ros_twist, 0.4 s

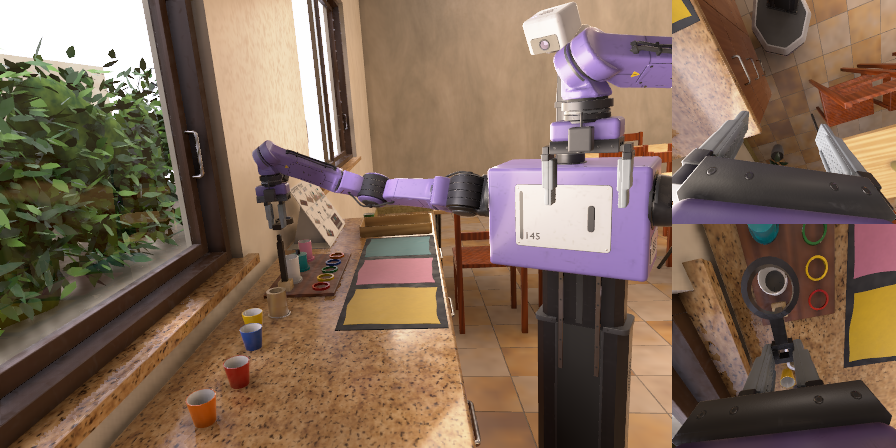R 272 -775 238, 0 1 -100, -51 86 0, 27. L 410 106 375, 0 0 -100, 0 100 0, 94. Base. Camera 1218 272 543, -74 -63 -23, -63 77 -10

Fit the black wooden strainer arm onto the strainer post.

right_twist: {linear: {x: -0.023, y: -0.025, z: -0.047}, angular: {x: 0.00, y: 0.00, z: 0.00}}
right_gripper: {position: 0.000}
left_twist: {linear: {x: 0.000, y: 0.000, z: 0.000}, angular: {x: 0.00, y: 0.00, z: 0.00}}
left_gripper: {position: 0.094}
cmd_vel: {linear: {x: 0.000, y: 0.000}, angular: {z: 0.000}}
